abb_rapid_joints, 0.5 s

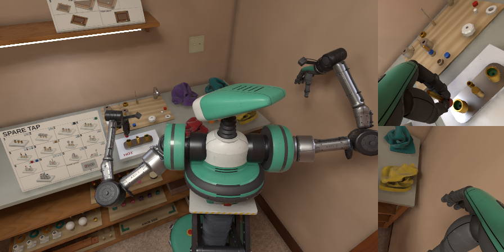R joints 52 108 10 113 113 -97 25, 331 -372 388, 0 0 -100, 100 0 0, 96, tips 15 -12 123, 21 106 124, 4 106 125, -13 107 122, -28 104 102. L joints 127 137 -91 136 83 -81 9, 281 485 132, 0 0 -100, -98 -20 0, 3, tips 15 -39 124, 23 -52 125, 6 -62 126, -10 -43 56, -22 -42 51. Torso joints 212. Base. Camera -566 134 920, 75 2 -66, 2 -100 0
T_ROB_R: MoveAbsJ [51.9,108.0,10.2,112.6,112.7,-97.2,24.7], vmax, fine, tool0;
T_ROB_R: g_MoveTo 96.0;
T_ROB_R: Set_thumb [15.0,-12.1,123.1];
T_ROB_R: Set_index [21.1,105.7,124.2];
T_ROB_R: Set_middle [4.0,106.3,125.3];
T_ROB_R: Set_ring [-12.5,106.7,121.6];
T_ROB_R: Set_little [-28.2,104.4,102.2];
T_ROB_L: MoveAbsJ [127.2,137.1,-90.6,135.6,83.0,-81.1,8.7], vmax, fine, tool0;
T_ROB_L: g_MoveTo 3.3;
T_ROB_L: Set_thumb [14.6,-38.6,123.5];
T_ROB_L: Set_index [23.2,-51.7,124.5];
T_ROB_L: Set_middle [5.7,-62.0,125.7];
T_ROB_L: Set_ring [-10.0,-42.8,55.8];
T_ROB_L: Set_little [-21.9,-41.6,51.1];
Set_torso [212.1];
Set_base [0.0,0.0,0.0];

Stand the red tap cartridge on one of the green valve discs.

T_ROB_R: Set_thumb [14.9,-12.0,123.1];
T_ROB_L: MoveAbsJ [127.5,138.8,-91.5,136.2,82.8,-79.8,7.3], vmax, fine, tool0;
T_ROB_L: g_MoveTo 0.0;
T_ROB_L: Set_thumb [14.6,-45.5,121.5];
T_ROB_L: Set_index [23.2,-50.7,124.5];
T_ROB_L: Set_middle [5.7,-56.0,122.7];
T_ROB_L: Set_ring [-10.1,-42.6,56.0];
T_ROB_L: Set_little [-21.2,-40.9,51.8];
